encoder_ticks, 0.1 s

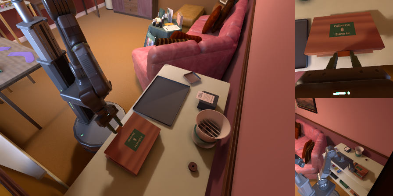R joints 34 28 102 27 26 -47, 452 -282 109, 48 -8 -88, -16 -99 0, 40. Torso joints 364. Base. Camera 722 -571 768, -22 62 -76, 94 33 0
2435,2368,3206,2357,2343,1519,40,364,0,0,2048

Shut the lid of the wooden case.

2452,2408,3226,2455,2295,1402,38,364,0,0,2048
